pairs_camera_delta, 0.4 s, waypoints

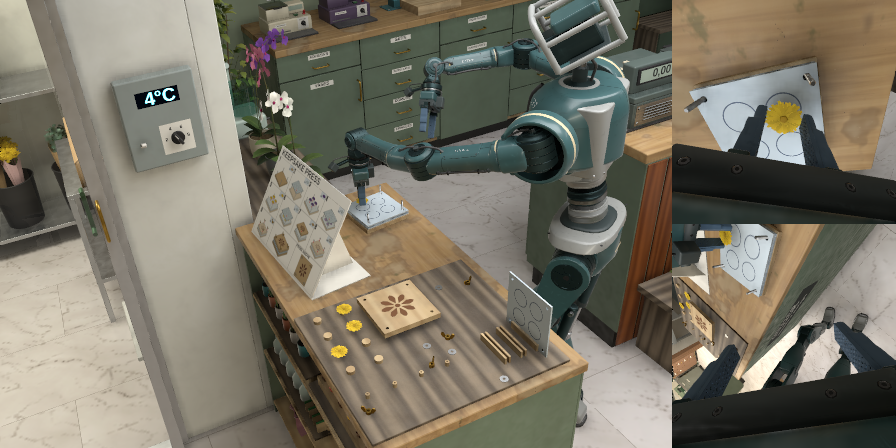R 298 -304 2216, -11 99 -1, 35 5 94, 110. L 83 -84 2176, 9 84 53, -7 -53 85, 39. Base. Camera 2034, -9 -84 -54

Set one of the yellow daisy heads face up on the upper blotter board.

R: position x=+0 y=+0 z=+0 | L: position x=+1 y=+17 z=+11 grip=+15 | base forward=+0 left=+0 turn_left=+0.0
